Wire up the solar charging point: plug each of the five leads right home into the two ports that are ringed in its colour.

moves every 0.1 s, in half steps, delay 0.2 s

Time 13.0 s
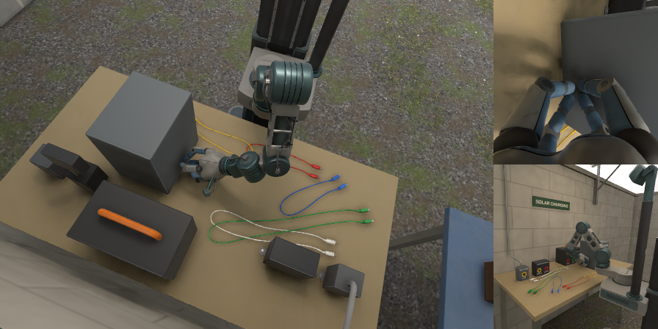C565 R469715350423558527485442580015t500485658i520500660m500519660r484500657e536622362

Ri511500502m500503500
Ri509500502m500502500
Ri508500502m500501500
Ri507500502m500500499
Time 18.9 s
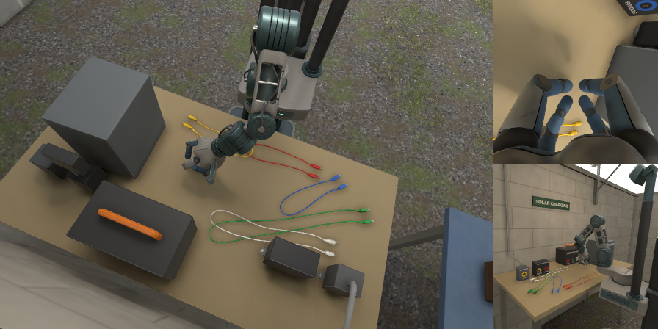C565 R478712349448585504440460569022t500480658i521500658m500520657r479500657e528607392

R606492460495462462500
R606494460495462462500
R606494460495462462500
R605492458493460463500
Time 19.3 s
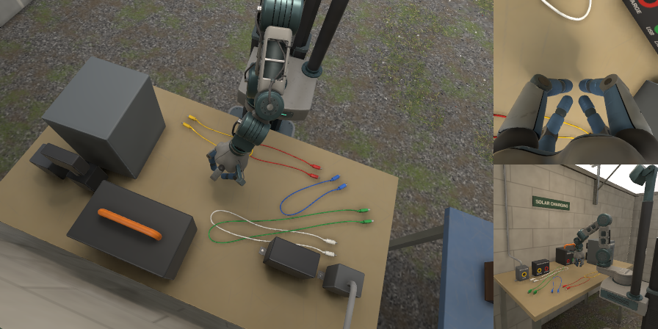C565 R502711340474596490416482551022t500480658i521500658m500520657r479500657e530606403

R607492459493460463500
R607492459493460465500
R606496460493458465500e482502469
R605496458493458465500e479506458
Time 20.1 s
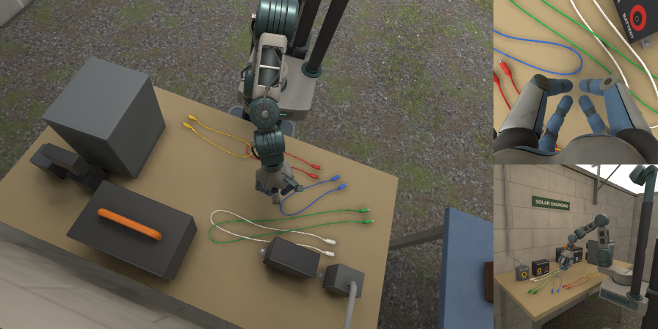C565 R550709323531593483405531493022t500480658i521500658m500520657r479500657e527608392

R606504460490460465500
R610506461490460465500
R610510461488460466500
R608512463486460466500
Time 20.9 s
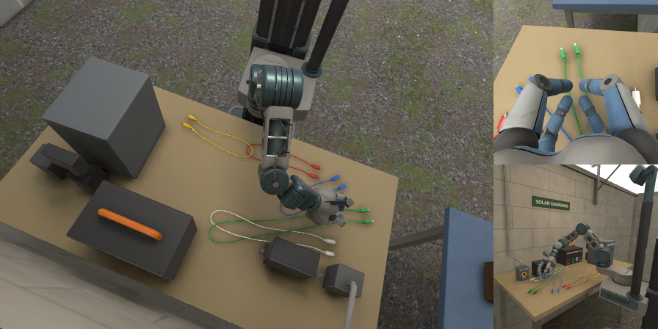C565 R601713307576565504452560436022t500480658i521500658m500520657r479500657e533629355

R557516482487478482500
R538514489491486488500
R519506495494494493500
hold
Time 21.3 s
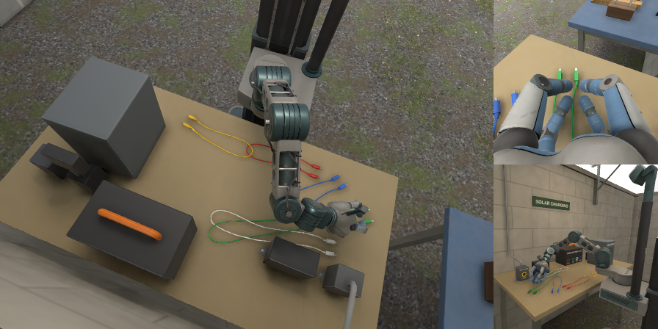C565 R612715304581558511468558425022t500480658i521500658m500520657r479500657e539643346

hold
hold
R513504501
R524508505
R532514507
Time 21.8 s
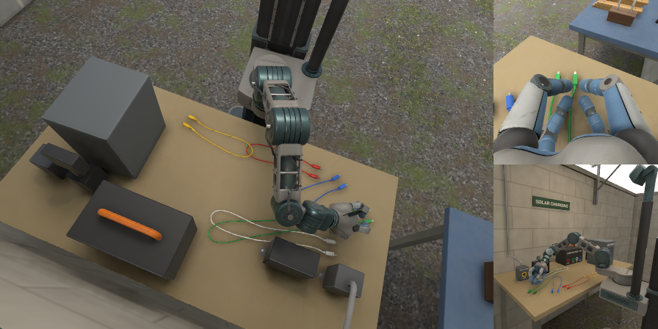C565 R613716304581557511469558425022t500480658i521500658m500520657r479500657e540644345

R532518507
R528518506
R522518505
R511518502
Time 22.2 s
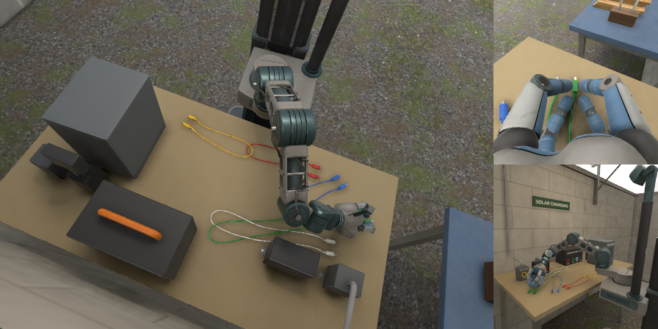C565 R620719305581557511469558425022t500480658i521500658m500520657r479500657e545645345

R502518500
R500516498
R500512500
R500510500
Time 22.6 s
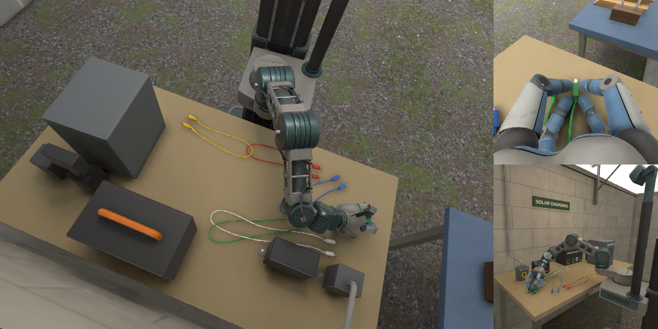C565 R622723305581557511469558424021t500480658i521500658m500520657r480500657e546647344

Rm500502501
R500508500t500505500i495500500m500498502r502500502
hold
Rt500505500i495500500m500503501r497500501
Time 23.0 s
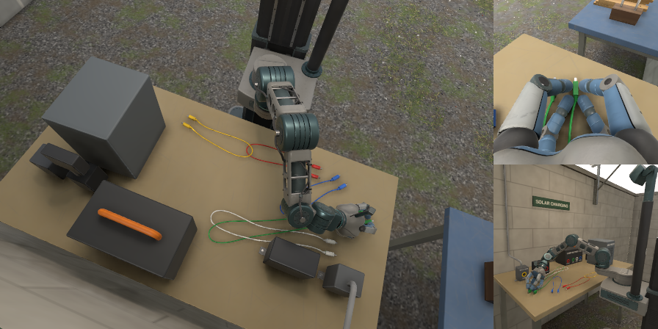C565 R621723305582557511470558424019t500480658i521500658m500518656r482500656e546647344

Rt500506500i494500500
Rt500505500i495500500m500504500
Rt500506500i494500500
Rt500501500i494500500r496500502
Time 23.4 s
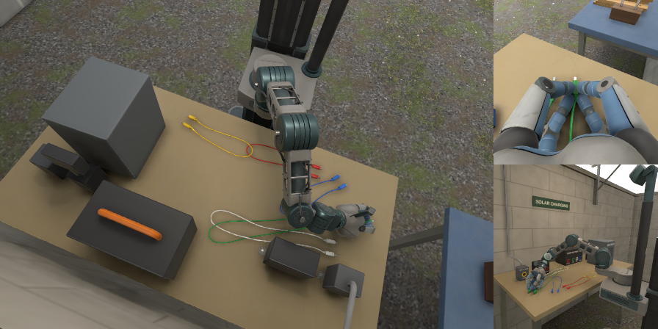C565 R622724305581557511469558424010t500487658i514500658m500516656r484500656e546647344

Rt500500499i496500499
Rt500505498i494500497m500498500r502500500
Rt500508496i491500494m500494498r505500498
hold
hold
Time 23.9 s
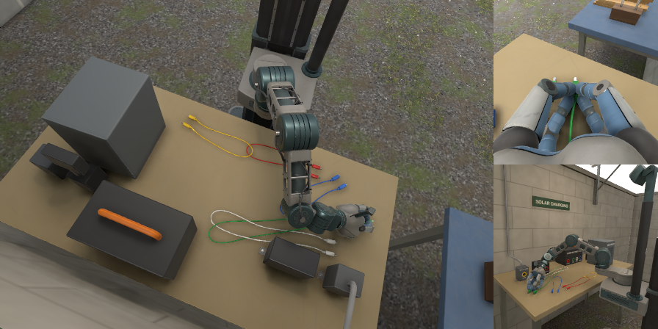C565 R622724305582557511470558424008t500489658i511500658m500516656r484500656e546647344

R500500500
R500494500
R500486500t500507497i491500496r505500498
R498480500t500506497i492500496r504500498
R498474500
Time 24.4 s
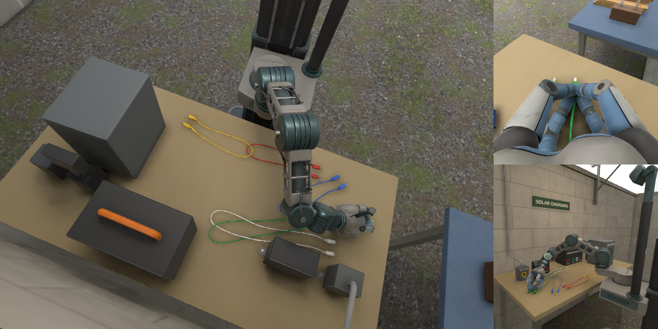C565 R622722305581557511469558425006t500490657i510500657m500516656r485500656e546646344

R500470500
R500464502
R500462502
R500476500
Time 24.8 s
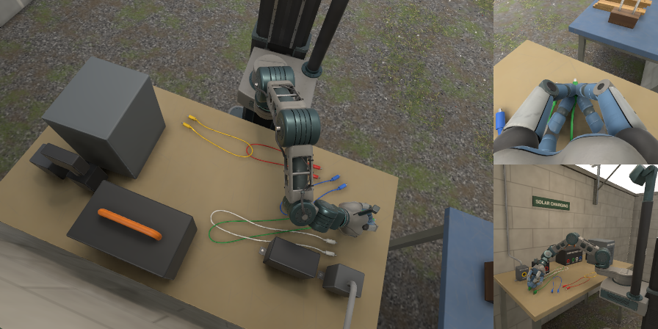C565 R622716305581557511469558425006t500490657i510500657m500516656r485500656e546643346

hold
hold
hold
R480490501494504510500
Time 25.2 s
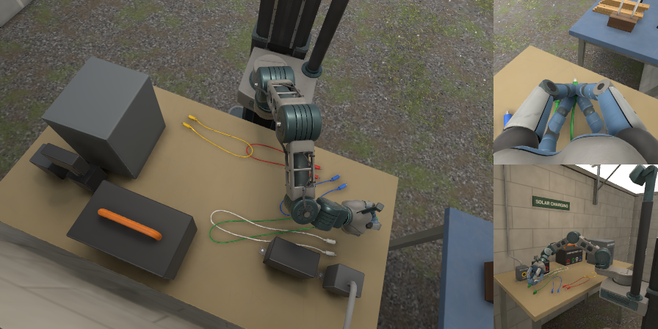C565 R622713305581557511469558425006t500490657i510500657m500516656r485500656e545641347

R457482500489508521500
R432474500485516532500
R418476499485522539500t500507497i490500495m500494497r505500498
R407478498488528542500i489500494m500493496r506500497
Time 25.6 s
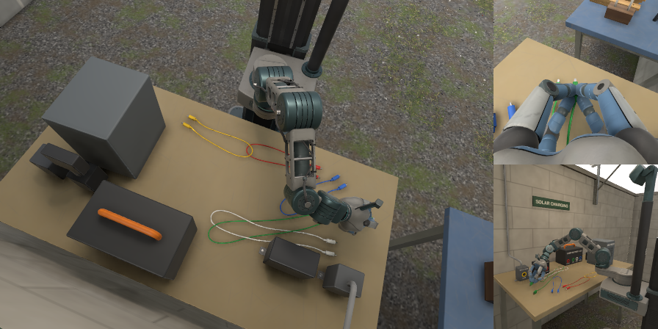C565 R613710305573568501457548423006t500490657i510500657m500515656r485500656e543629355

R402482495492534543500t500508496m500492496r507500497
R404490493496538542500
R410494493497538540500
R415496496495538540500
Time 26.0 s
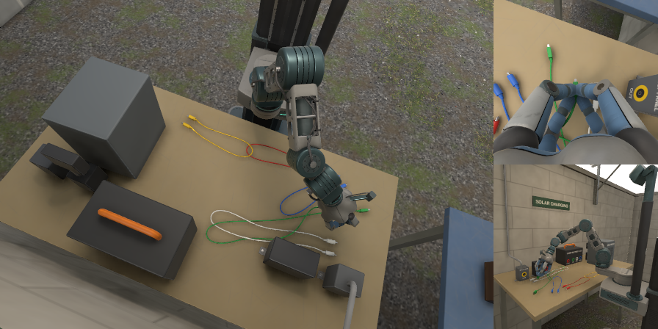C565 R589707303544588480426523437005t500491657i510500657m500515656r485500655e541615373

R418498499493538541500e516478548
R418500503494536543500
R417500506492536543500
R418502510488534544500
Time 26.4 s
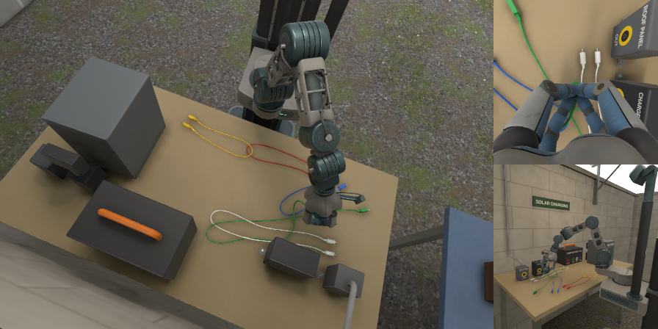C565 R572707303514594469410499457005t500491657i510500657m500515656r485500655e544610383

R416500512484530545500
R411500514480528546500
R407502516478526546500
R402504520474522545500
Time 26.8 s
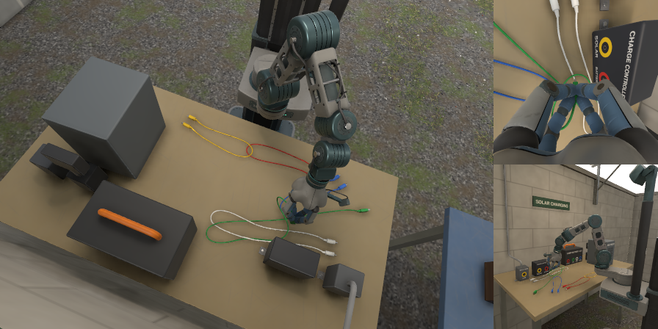C565 R552707305477589460408467480005t500491657i510500657m500515656r485500655e550609387

R396506521472520544500
R392506522469518541500
R392508522468516539500
R390510521469512534500
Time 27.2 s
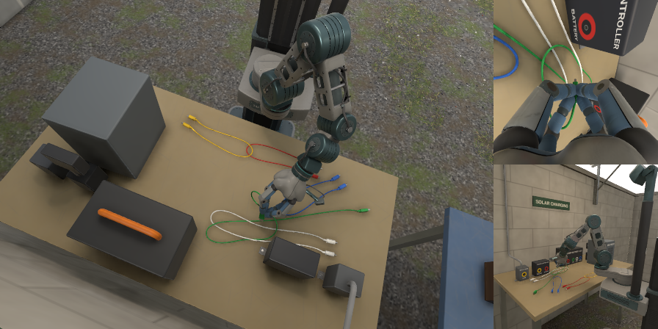C565 R526707310443564449423436506005t500491657i510500657m500515656r485500655e557610384

R391512518470510528500
R411510515476506520500e503556436
R435510512481504515500e490554459
R441510510484504510500t500506497i491500495m500494497r505500498e490552465
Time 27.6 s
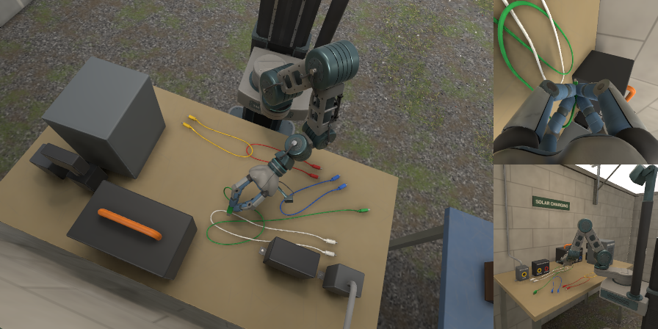C565 R507708313430544443436426522005t500491657i510500657m500515656r485500655e560619370

R440510508484502510500t500505497i492500496m500496498r503500498e492554461
R422514511480502511500t500506497i491500496m500495498r504500498e481576457
R402516513476504512500e459592465
R410516512478502510500t500506497m500495498e448582482
